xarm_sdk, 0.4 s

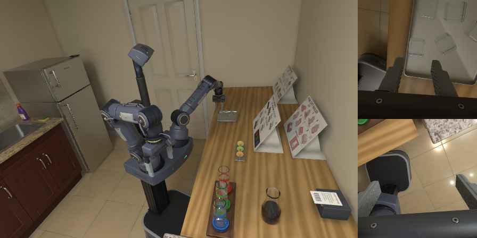R 402 -364 433, 0 0 -100, 0 -100 0, 110. L 85 751 105, -1 0 -100, 91 41 -1, 40. Base. Camera 908 -803 991, -57 67 -48, 80 59 -13
right.set_servo_cartesian([402.2, -364.1, 433.3, 180.0, -0.2, 0.0])
right.set_gripper_position(850)
left.set_servo_cartesian([85.1, 751.1, 105.4, -179.6, -0.1, 114.3])
left.set_gripper_position(310)
base.move(0.0, 0.0, 0.0)

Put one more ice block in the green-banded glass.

right.set_servo_cartesian([402.2, -364.4, 433.2, 180.0, -0.2, 0.0])
left.set_servo_cartesian([84.4, 751.5, 87.5, -179.6, -0.1, 114.4])
base.move(0.0, 0.2, 0.0)
